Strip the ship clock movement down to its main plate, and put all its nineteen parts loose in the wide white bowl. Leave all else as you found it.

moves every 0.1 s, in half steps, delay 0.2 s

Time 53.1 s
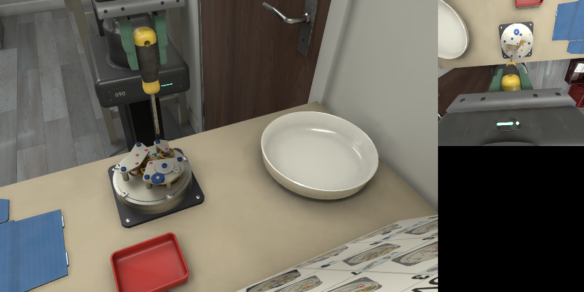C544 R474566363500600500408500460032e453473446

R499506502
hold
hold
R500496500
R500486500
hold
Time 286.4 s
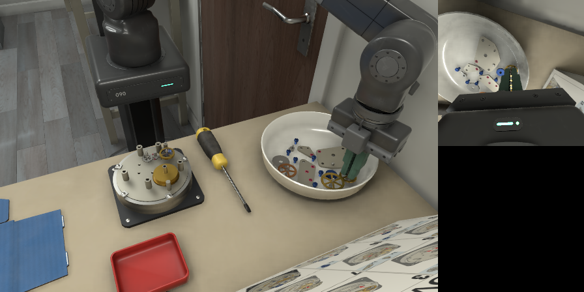C544 R560616353500600500568500427011e508513417

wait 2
R497484501
R497468501
R491448501
R480436503500502500500
R447440505500512500500
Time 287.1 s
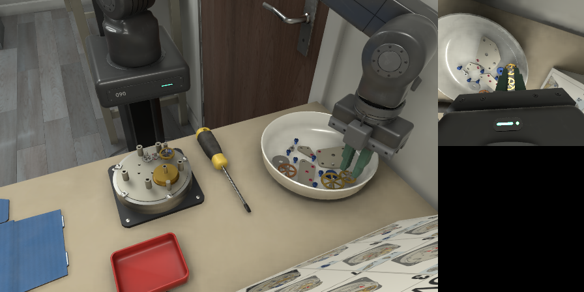C544 R559613353500600500568500427013e507512417

R410456507500524500500
R386476508500536500500
R376492511500542500500
R374498510500544500500
R372498510500544500500
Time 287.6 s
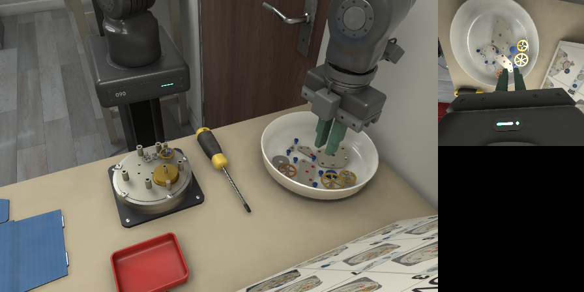C544 R542601354500600500555500417013e495498421

R372498510499546502500
R372498510499546502500
R374498510502544501500
R374498510502544501500
R376498511499544502500
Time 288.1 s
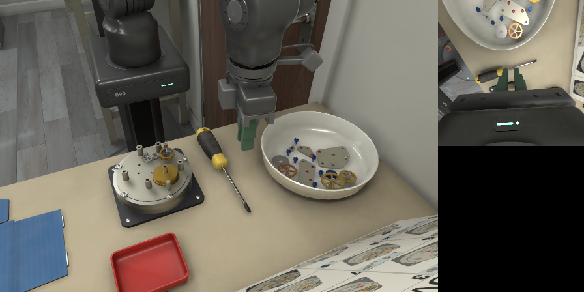C544 R508601357500600499516499401013e477487425

R379500510499544502500
R394504509500542500500
R414510508500536500500
R442516506499524502500
R467522502499514502500
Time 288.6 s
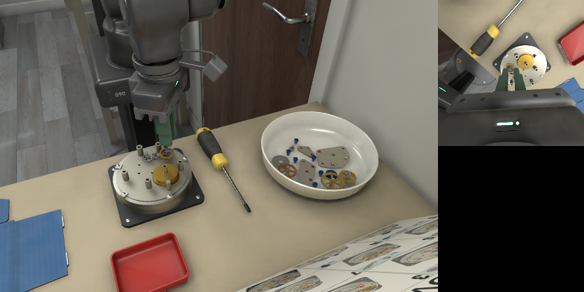C544 R476601359501600500475500403013e462481427

R486516503
hold
hold
hold
hold
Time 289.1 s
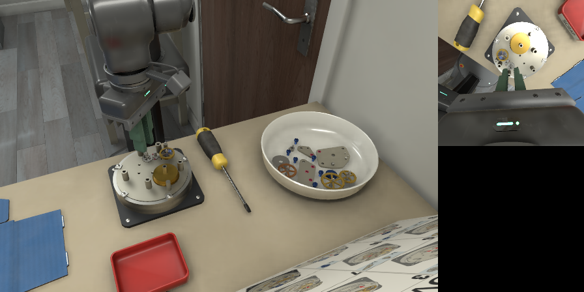C544 R467605360500600500463500407013e459481425

hold
R502500501
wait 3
R499508502
R499516502
R499518502
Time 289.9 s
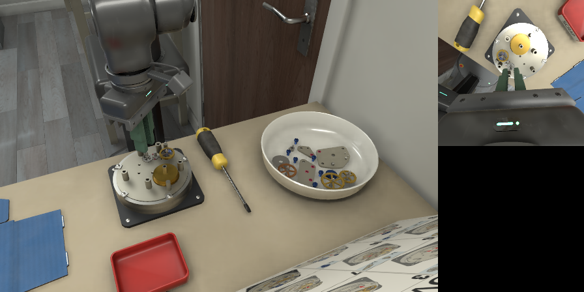C544 R468605360500600500463500407013e459481425

R499514502
R499512504
R500510504
hold
R499500502
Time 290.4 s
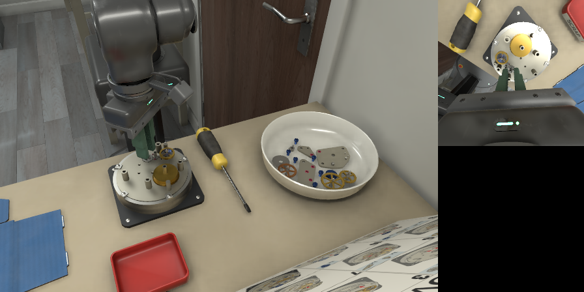C544 R468609360500600500463500407013e460483423

R499498502500500500488
hold
hold
hold
hold
R499500502
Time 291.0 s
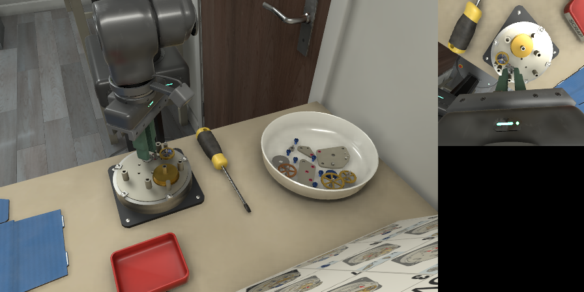C544 R468610360500600500463500407006e461483422

hold
hold
R499488502
R501476503
R507458505
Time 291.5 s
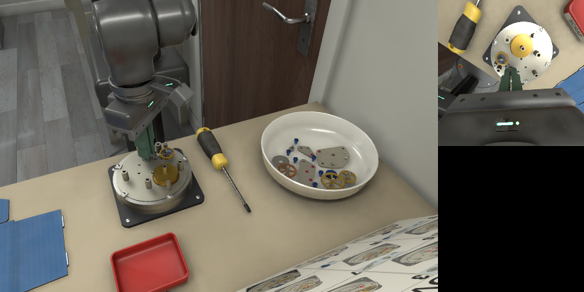C544 R468610360500600500463500407004e461483422

R519446505
R557454509
R595470515
R618486517
R626496518
